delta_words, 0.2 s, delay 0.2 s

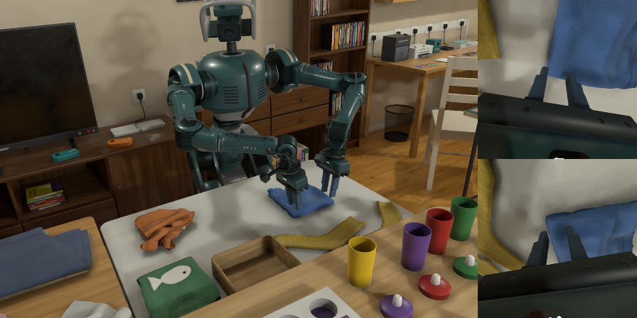R 145 685 1105, 14 99 8, -48 -1 88, 31. L 264 683 1169, -13 99 -7, -47 0 88, 31. Base. Camera 1496, -2 42 91, 100 6 0

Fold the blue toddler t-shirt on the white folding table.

R left 1 down 3 away 1 tipaway 0 L left 1 down 3 tipaway 0 B500500500
